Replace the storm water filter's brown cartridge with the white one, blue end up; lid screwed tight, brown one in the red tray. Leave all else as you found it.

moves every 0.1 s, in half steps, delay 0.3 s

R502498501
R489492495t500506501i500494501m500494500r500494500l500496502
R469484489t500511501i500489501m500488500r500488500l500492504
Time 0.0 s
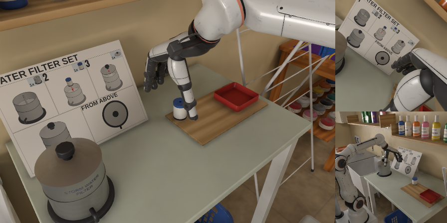C538 R499599387499600500434500575136t521485675i530648677m506649678r482650673l460647646e612549311

R453482484500494500500t500511501i500488500m500488500r500488500
R443486482500486500500t500512500i500489500m500488500r500488500
R431492477500478500500t500512500i500488500m500488500r500488500l501497502
R419496474499472502500t500512500i500488500m500488500r500488500l501495502
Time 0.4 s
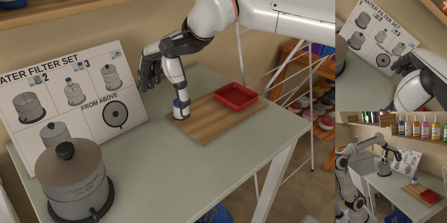C538 R495597385499600500434500575124t521494677i530639678m506640678r482640673l460641649e610548312

R413498473499470502500t500512500i500489500m500488500r500488500
R414498471499470502500t500511500i500488500m500488500r500488500l500495502
R414500471498470503500t500510500i500495500m500490500r500495500l500492503
R412500470500470504500t500503500i500495500m500495500r500495500l500487503
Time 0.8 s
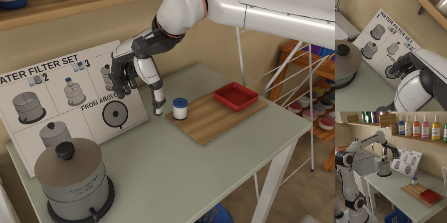C538 R478595380501600500421501562093t521509677i530623678m506624678r482624673l461635652e601548318

R416500472500472504500t500502500i500497500m500497500
R419498474500472504500i500498500m500499500r500497500l500492500
R435498479498476503500t500509499i500495499m500497499l500494500
R453498484498482503500t500501500i500499500m500499500l500496500
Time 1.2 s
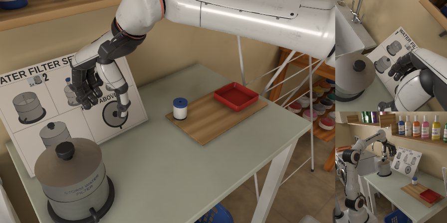C538 R459595373501600500409501542074t521518677i530614678m506613678r482615673l461623655e587549324

R473496490500490504500t500506500i500496500m500498500
R492496497t500497500i500502500m500501500
Ri500502500
hold
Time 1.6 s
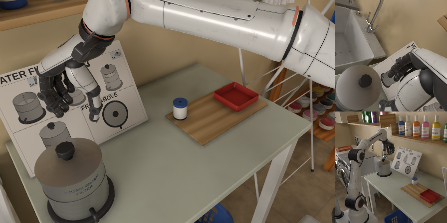C538 R445596369501600500404501527067t521523676i530611678m506611678r482613673l461616655e574553329

hold
hold
hold
R507496500
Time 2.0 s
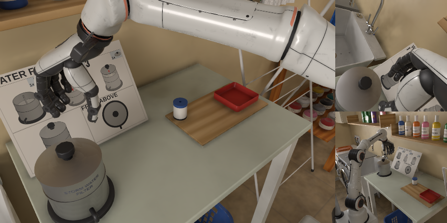C538 R445595369500600499404500527070t521521676i530612678m506612678r482613673l461616655e573553329

hold
R504496500
hold
hold
Rt501500500i500502500
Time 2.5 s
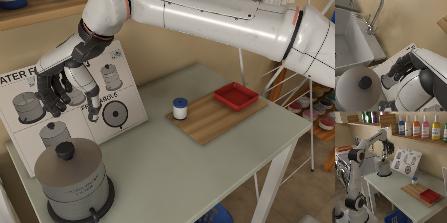C538 R445595369500600499404500527070t521521676i530612678m506612678r482613673l461616655e574553329

Rt526506501i501516500m500509502r500502500
Rt561542490i503545492m500537503r499520501l498506499
Rt572574467i506570475m500569493r496553494l492525493
Rt544594444i506562468m500586469r494575475l487539483
Rt494586440i504536476m501561467r495558473l487543473
Rt479551463i502514488r497534475l492528479
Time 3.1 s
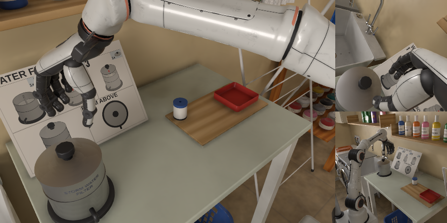C538 R445595369500600499404500527077t555533677i531634677m506627681r482620674l460617655e573553329

Rt489516487i501507493m500508491
Rt497497504i495487512m499489510r499501498
Rt494478515i487443535m498427532r501466522l501486511
Rt480460518i487398537m501366503r506393521l508436522
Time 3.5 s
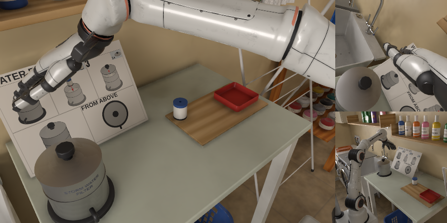C538 R445595369500600499404500527043t588642609i537697645m506715649r476699646l445667629e573553329

Rt465445507i495396516m503376450r510366467l520395490
Rt458446493i501428497m503433430r508406429l520411449
Rt470464491i502470494r504469438l525464440
Rt484482494i500493498l506495469
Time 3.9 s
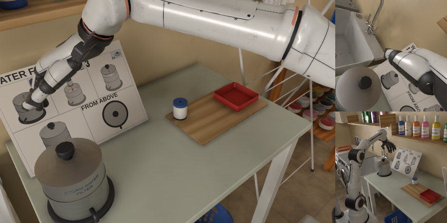C538 R445595369500600499404500527000t575621624i524639679m505629677r477651668l448643643e573553329

Rt493494497i500497499m500499496l500500491
R503502499t496497497l500500498
R503524499t498497497i500497499
R502546501t499498498
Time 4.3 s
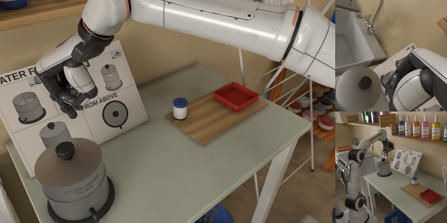C538 R445595369500600500404500527000t534567617i525570677m508562608r486557595l469555587e574553329

R502558501
R503556502
R503550502
R502538501
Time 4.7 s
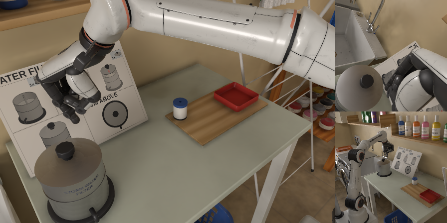C538 R445601369500600499404500527000t530563614i525567676m508562606r486557594l469555585e574553329

R503520499
R503504499
hold
hold
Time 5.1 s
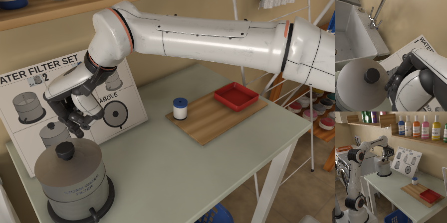C538 R445612369500600499404500527000t530562614i525566676m508562606r486557594l469555585e575552328

R504500500
R504504500
R503506499
R503508499
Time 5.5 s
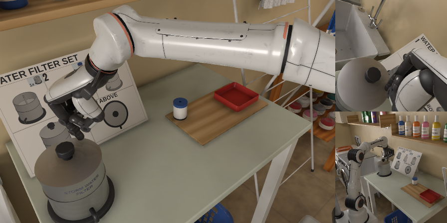C538 R445613369500600499404500527000t530562614i525566676m508562606r486557594l469555585e575552328

R503508499
R504508500
R504498500i500501501
hold
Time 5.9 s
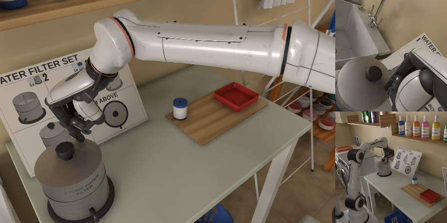C538 R445615369500600499404500527000t530562614i525566676m508562606r486557594l469555585e575552328

hold
Ri500501501
Ri499500500
Ri499502501
hold
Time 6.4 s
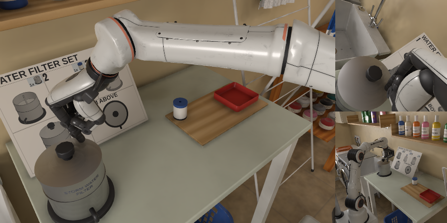C538 R445615369500600499404500527000t530562614i525567676m508562606r486557594l469555585e575552328

R503502499
R491506496
R450506489i499503501
R417506470
R420508436i499505502
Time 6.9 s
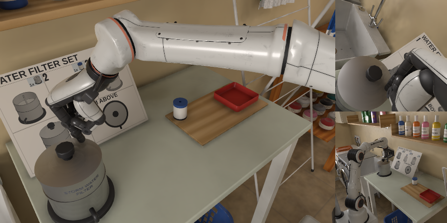C538 R445615369499600500404500527000t530562614i525566676m508562606r486557594l469555585e575552328

R452508408
R499508395
R543508407
R581506438i499504501
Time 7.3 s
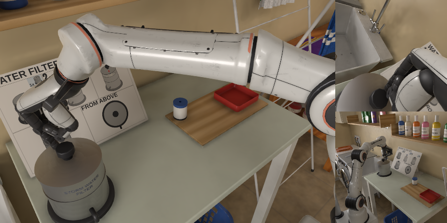C538 R430615360500600499404500527000t530562614i525567677m508562606r486557594l469555585e564557330

R603508476i500501500
R605508525
R585508564
R546506591
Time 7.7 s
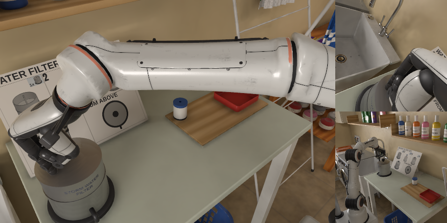C538 R440614343498600500404498526000t530562614i524568677m508562606r486557594l469555585e574552323

R503504602
R456504591
R422504566i498507502
R402506520
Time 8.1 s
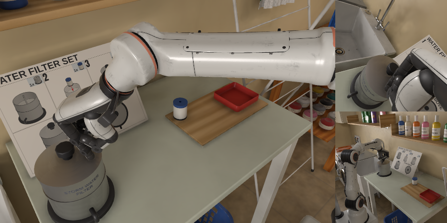C538 R454615357498600499404498527000t530562614i525564675m508562606r486557594l469555585e588549322

R402506475i498508503
R426506431i498508503
R460508403i498508502
R508508396i498508502
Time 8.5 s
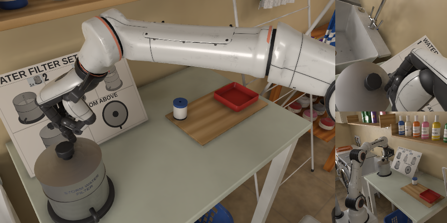C538 R437614368500600499404500526000t530562614i525565676m508562606r486557594l469555585e570554330

R550508411
R587506442i498507502
R606508483i499505501
R603510535i499503501
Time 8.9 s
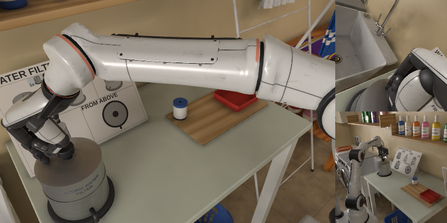C538 R431614348499600500404500527000t530562614i524570677m508562606r486557594l469555585e565556326

R581510574i499503501
R537508598
R493508603
R448508588
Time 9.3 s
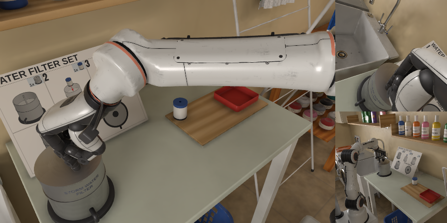C538 R451614348498600500404498527000t530562614i524569677m508562606r486557594l469555585e585549321

R417508558
R401508510
R403508466i499507502
R430510424
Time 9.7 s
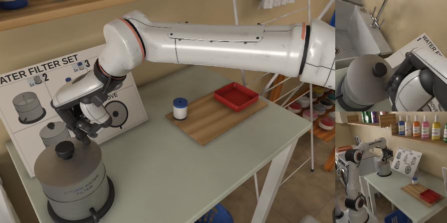C538 R447614367499600499404499526000t530562614i525566676m508562606r486557594l469555585e580551326

R471508405
R517508399i499507502
R558508414i498508502
R593508448i499507502
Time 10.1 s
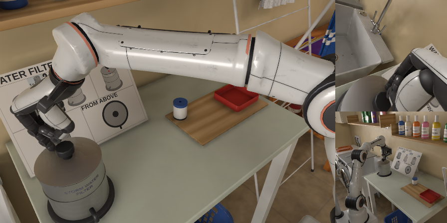C538 R429614358500600499404500527000t530562614i524569677m508562606r486557594l469555585e563557329

R607512493i500499500
R601514546i500495499
R575514584
R527512598i500499500
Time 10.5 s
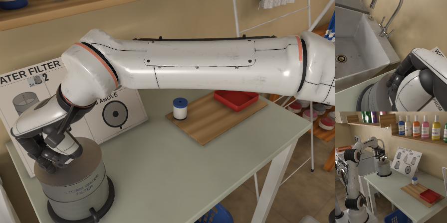C538 R442613342498600500404498526000t530562614i523580680m508562606r486557594l469555585e576551322

R483510601i500499500
R441510584i500499500
R414508552i499503501
R402506501
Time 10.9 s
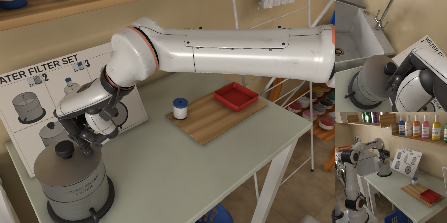C538 R453614360498600499404498526000t530562614i525567677m508562606r486557594l469555585e587549323

R409506456
R439508418i499505502
R478508400
R525508402i499505501
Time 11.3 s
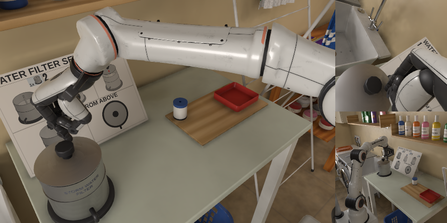C538 R435614367500600499404500527000t530562614i525566676m508562606r486557594l469555585e568555330

R566506419
R596508457i499504501
R608508503i499505501
R593506551i499506502
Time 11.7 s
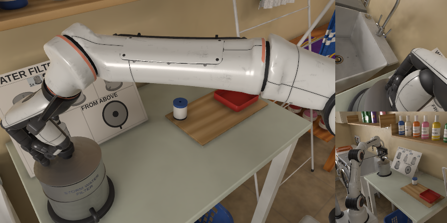C538 R433614346499600500404499527000t530562614i524569677m508562606r486557594l469555585e567555325

R562506581i499506502
R522506600
R478506597
R435506579
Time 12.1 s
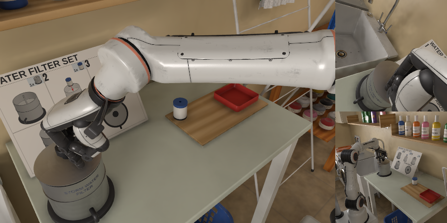C538 R452614350498600500404498527000t530562614i525567677m508562606r486557594l469555585e587549321

R408506543
R400508493i498509503
R414508464i498509503
R450508468i498509503
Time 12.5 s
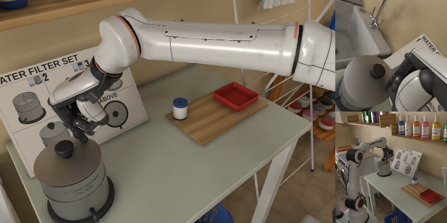C538 R445613368499600499404500526000t530562614i525565676m508562606r486557594l469555585e578551327

hold
hold
hold
R502476501
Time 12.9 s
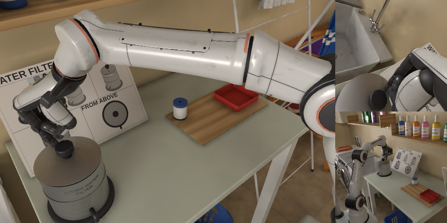C538 R430614363501600499404501527000t530562614i524568677m508562606r486557594l469555585e562558330

R505448496
R525430483i500499500
R545436467i501496499
R550460463i501496499
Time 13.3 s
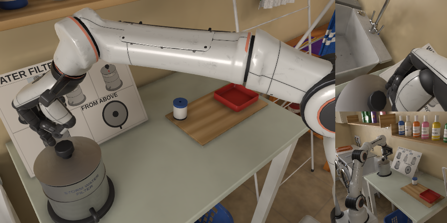C538 R430611363500600499404500527000t530562614i524573678m508562606r486557594l469555585e562557330

R543486466i500497499
R524500482
R509500494
hold
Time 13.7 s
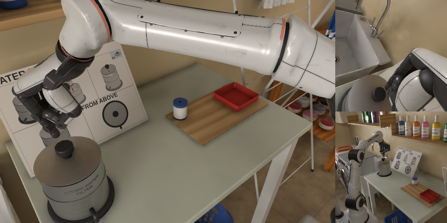C538 R438600357499600500404499527000t530562614i524569677m508562606r486557594l469555585e570554327

hold
Ri500501500
Rt499501511i499512503m500500505
Rt497489542i500537507m499504529
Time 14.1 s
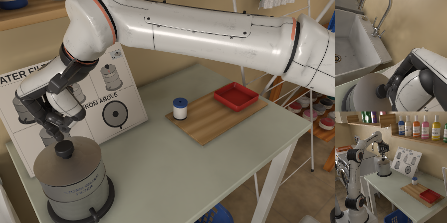C538 R440600355499600500404500527000t530562614i524568677m508562606r486557594l469555585e573553326

Rt494455560i503560504m498535559
Rt493430545i506555499m498567560l501500500
Rt495441517i508533496m502577536
Rt498467499i507521495m503543512
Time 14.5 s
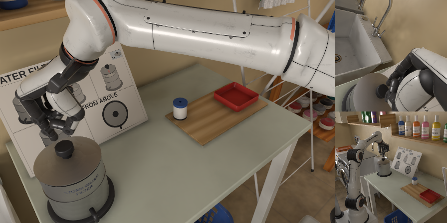C538 R440600355500600499404500527000t528558646i524595683m508563628r486557594l469555585e573553326

Rt499487497m502522500
hold
Rm500506499
Rt500499500
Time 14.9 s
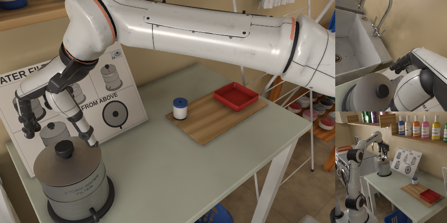C538 R440600355500600499404500527133t522488676i533643679m509642679r486557594l469555585e573553326

hold
hold
R503516499t500510502i500495500m500495500
R503536499t500514502i500490501m500489500
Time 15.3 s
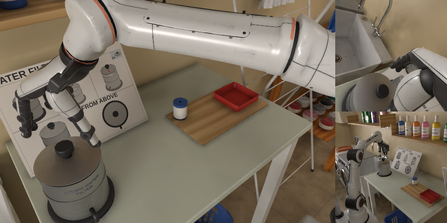C538 R440600355500600499404500527136t521484675i534646678m509649678r486557594l469555585e573553326

R503540499t500514501i500491500m500489500
R503530499i500496498m500488500
R504514500i500494499m500488500
Ri500491500m500488500
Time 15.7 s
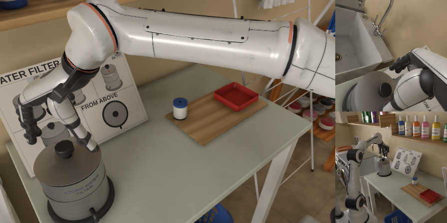C538 R440606355500600499404500527123t521494677i533637680m509641678r486557594l469555585e573553326

Rt500501498i500489500m500488500
Rt500508500i500490500m500488500
Rt500511500i500490500m500488500
Rt500511500i500490500m500488500
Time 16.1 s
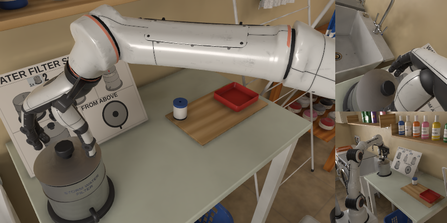C538 R440609355500600499404500527104t521501677i533627679m509625678r486557594l469555585e574552326

Rt500510500i500489500m500488500
Rt500510500i500488500m500488500
Rt500510500i500487500m500488500
Rt500510500i500487500m500487500
